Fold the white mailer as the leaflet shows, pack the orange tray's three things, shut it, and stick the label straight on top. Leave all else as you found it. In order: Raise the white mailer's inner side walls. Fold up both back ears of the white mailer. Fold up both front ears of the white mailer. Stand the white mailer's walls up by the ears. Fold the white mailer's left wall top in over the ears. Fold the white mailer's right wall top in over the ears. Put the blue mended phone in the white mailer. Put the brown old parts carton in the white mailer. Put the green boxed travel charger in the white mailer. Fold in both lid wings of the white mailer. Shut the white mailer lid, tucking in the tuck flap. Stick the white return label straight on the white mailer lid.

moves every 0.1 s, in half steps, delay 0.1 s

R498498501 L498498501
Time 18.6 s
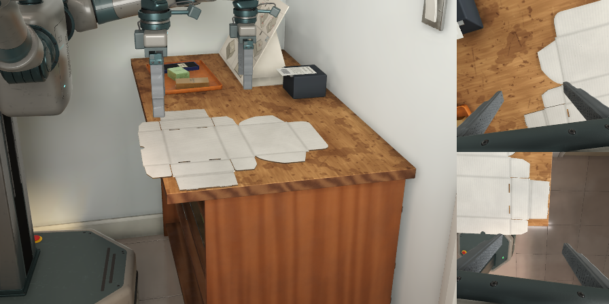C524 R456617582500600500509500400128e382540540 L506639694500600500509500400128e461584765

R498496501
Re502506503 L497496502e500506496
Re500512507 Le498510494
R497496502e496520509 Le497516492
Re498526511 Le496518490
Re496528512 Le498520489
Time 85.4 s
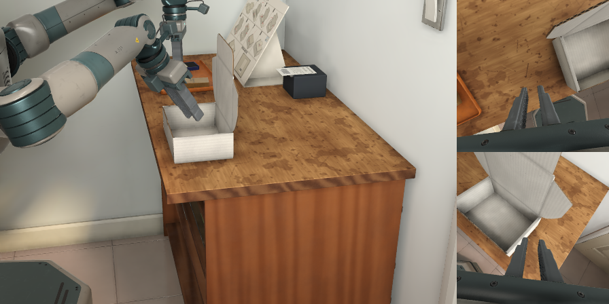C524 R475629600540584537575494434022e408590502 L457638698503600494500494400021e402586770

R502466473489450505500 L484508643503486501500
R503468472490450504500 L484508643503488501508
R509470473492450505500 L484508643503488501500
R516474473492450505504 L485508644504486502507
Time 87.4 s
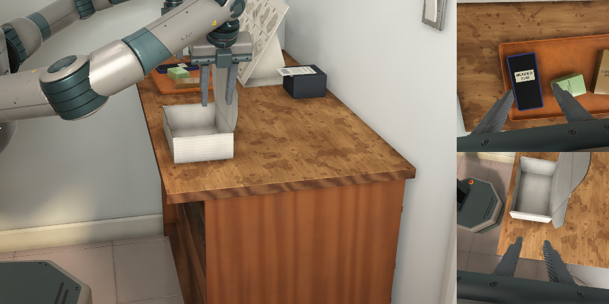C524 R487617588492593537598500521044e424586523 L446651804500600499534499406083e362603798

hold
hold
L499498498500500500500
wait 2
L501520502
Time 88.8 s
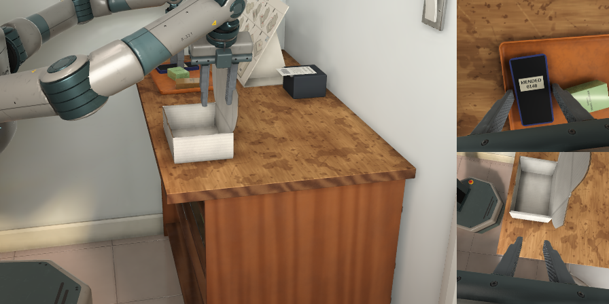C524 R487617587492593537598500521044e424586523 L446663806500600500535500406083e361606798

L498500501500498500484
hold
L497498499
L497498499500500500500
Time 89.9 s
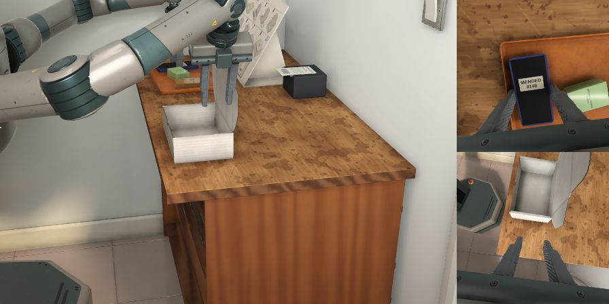C524 R487617588492593537598500521044e424586523 L446659806500600500531500405071e362604798

L499404408500536500500
L498412392500538500500
L500426381500538500500e526466486
L502442373500538500500
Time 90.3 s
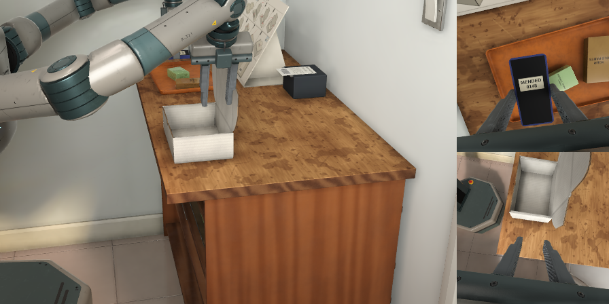C524 R487617587492593537598500521044e424586523 L446645792500600500511500401071e364600797

L505460366500540500500
L506476361498540501500
L510488356498540501500
L512492355498538501500
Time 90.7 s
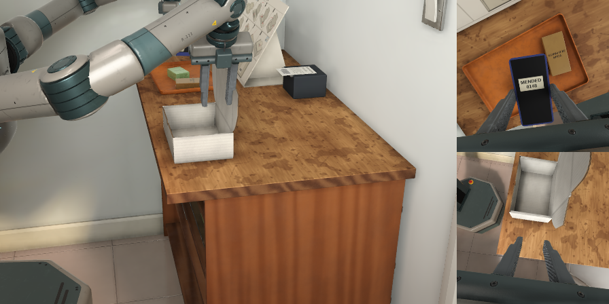C524 R487617587492593537598500521044e424586523 L447639772500600501490501401071e370596794

L514494354498538501500e560476467
L512494355498538501500
L512494355498540501500
L512494355499540498500
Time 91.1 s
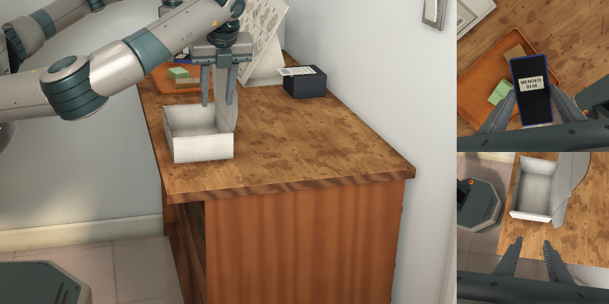C524 R487617587492593537598500521044e424586523 L449639752500600501471500404071e377594790

L512496355499540498500
L510496356499538498500e578478441
L512496355498538501500e581476434
L512496355498538501500e583474426
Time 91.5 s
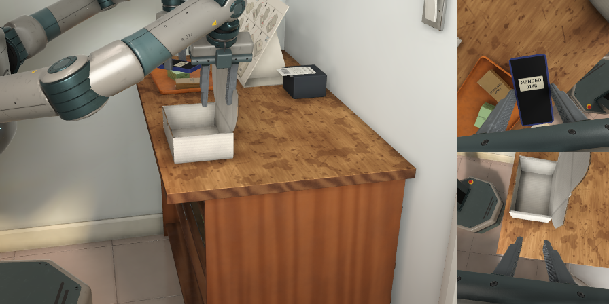C524 R487617587492593537598500521044e424586523 L452638726500600500449501414071e392589780

L513494357498538501500
L513496357500538500500
L514496358499540498500
L516498357499540498500
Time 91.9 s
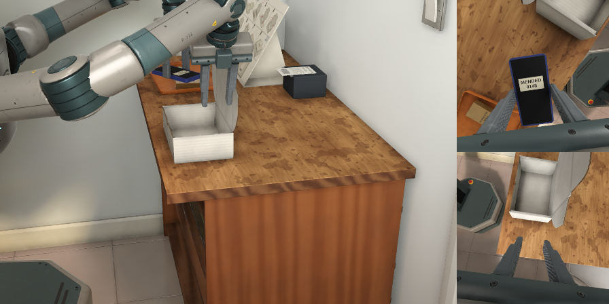C524 R487617587492593537598500521044e424586523 L455638703500600500432500427071e405586767

L521500358499540498500e576488400
L527504360500538500500e575490391
L533508363500538500500e572496386
L536512363500538500500e569502381
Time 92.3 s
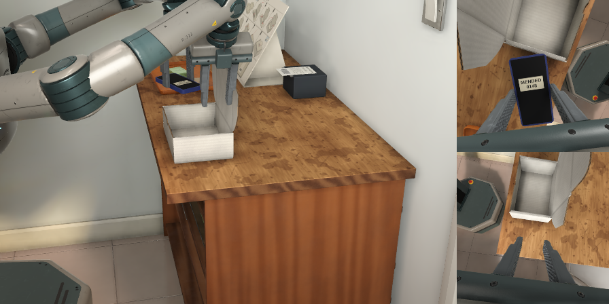C524 R487617587492593537598500521044e424586523 L459639681500600500418500443071e417584750

L539512364499538498500e563508379
L540512365499538498500e558510375
L539512368499538498500e551512375
L538512377499536498500e543512378
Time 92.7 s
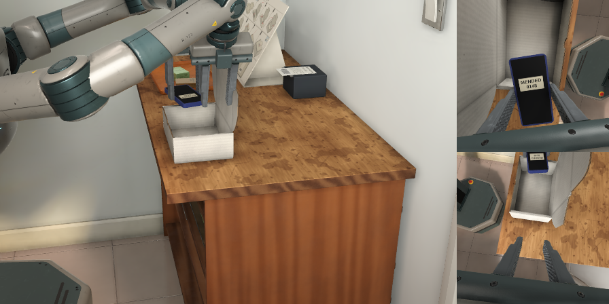C524 R487617587492593537598500521044e424586523 L466641659499600501408500462071e427585731

L530510398499530498500e532512397
L522506422499522498500e522512419
L513502454499514498500e512508452
hold
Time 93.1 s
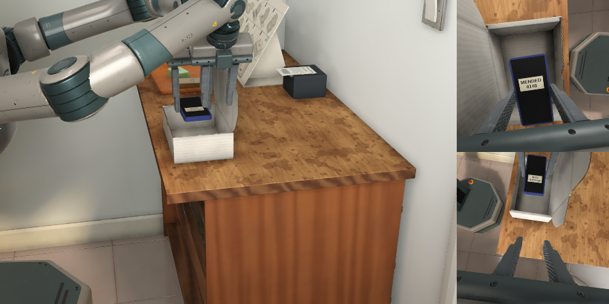C524 R487617587492593537598500521044e424586523 L471643643500600501403500477071e431586716

hold
hold
hold
L499516503
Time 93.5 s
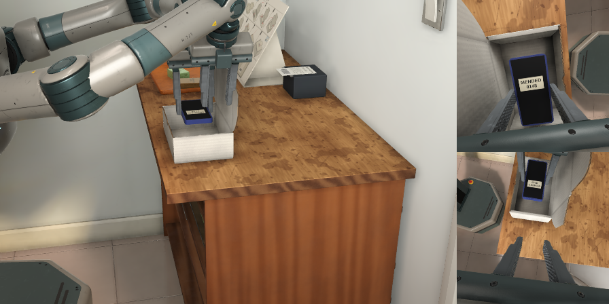C524 R487617587492593537598500521044e424586523 L471643641500600500402500479071e432586716

L502536503
L503562505
L502576503
L499578503
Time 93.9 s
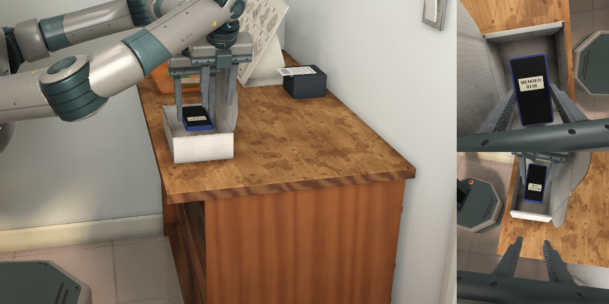C524 R487617587492593537598500521044e424586523 L472651641500600500402500479071e433591716

L497570502e508544505
L497554502e505532504
L497540502e502520503
L497522502e503514498
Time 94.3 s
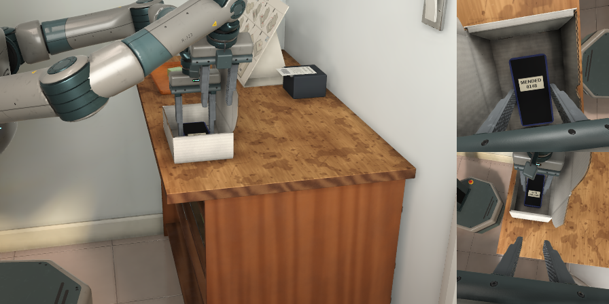C524 R487617587492593537598500521044e424586523 L472662641500600500402500479071e434596717

L497510502500500500514e502510499
L498502501e500506500
hold
hold
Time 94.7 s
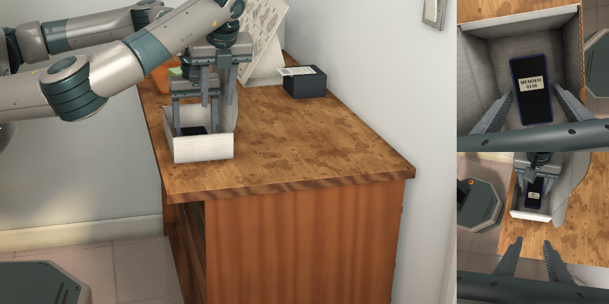C524 R487617587492593537598500521044e424586523 L472663641500600500402500479085e434597717

hold
hold
L497472502
L497442502
L496406505
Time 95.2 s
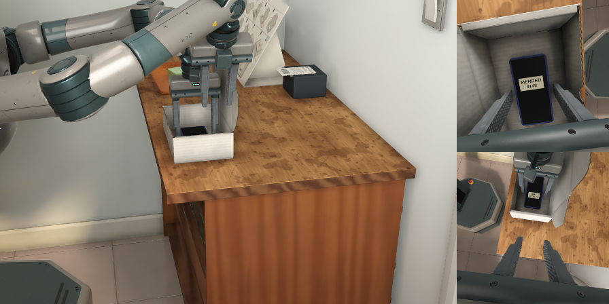C524 R487617587492593537598500521044e424586523 L472660641500600500402500479085e433595717

L493388512
L483392532500490500500e482444521
L474410559500478500500e475448549
L462434589500466500500
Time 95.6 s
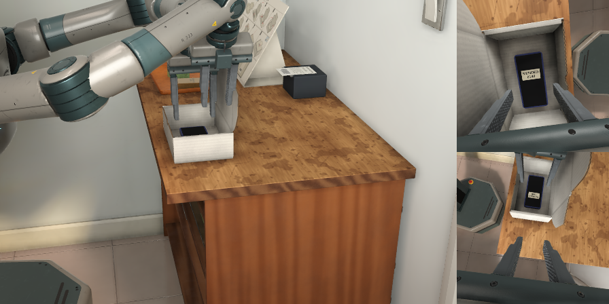C524 R487617587492593537598500521044e424586523 L470644645500600500403500475085e431586720

L451454609498458501500
L448468623498454501500
L450476629500452500500e448488619
L462486633501452502500e444494614
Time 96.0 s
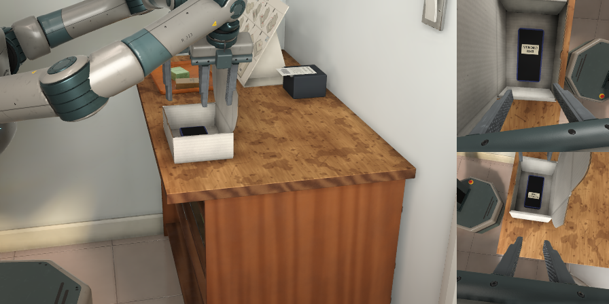C524 R487617587492593537598500521044e424586523 L463638663501600499412500453085e423583738

L475494637501452502500
L489502640501452502500
L498506641501452502497
L503510643501452502500
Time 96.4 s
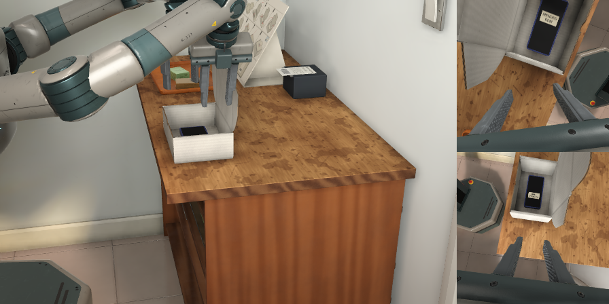C524 R487617587492593537598500521044e424586523 L460637685500600500427500431084e414584755

L505510642500452500497e440520585
L506512643500452500500e439518579
L505510642500452500500e439514572
L505512642500452500500
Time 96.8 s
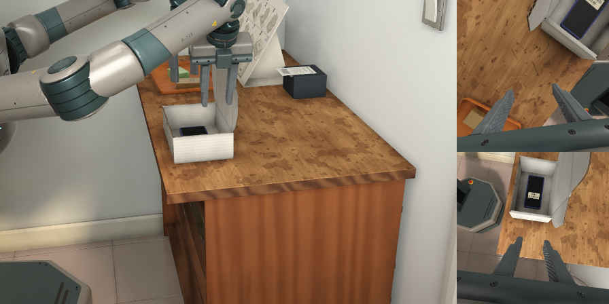C524 R487617587492593537598500521044e424586523 L461639707500600499448499415081e404586769

L505510642502452499496
L508510642502452499500
L508510642503452501500
L506512641501452502500
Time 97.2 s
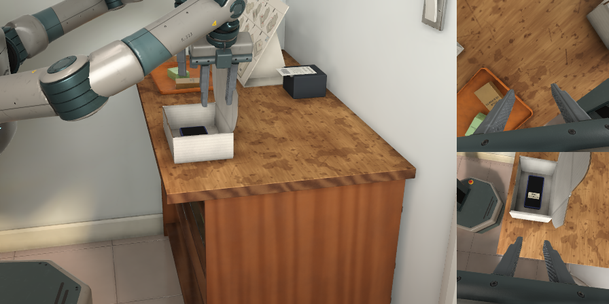C524 R487617587492593537598500521044e424586523 L462641727500600499469499405077e396589777

L504516637503452501497e457520537
R497498499 L500528626502454499500e454518536
L497540611502456499500
L493546585502464499500
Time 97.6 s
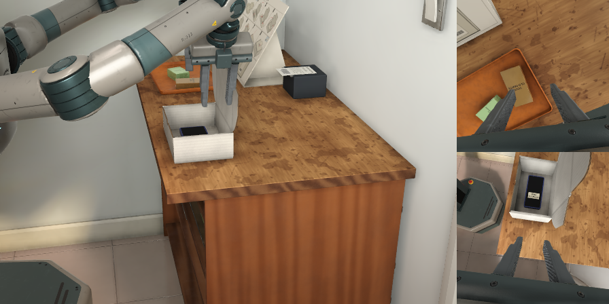C524 R487617587492593537598500521044e424586523 L463645751500600500498500400074e386593785

L493544559502472499500
L494530535
hold
L498502504500496500500
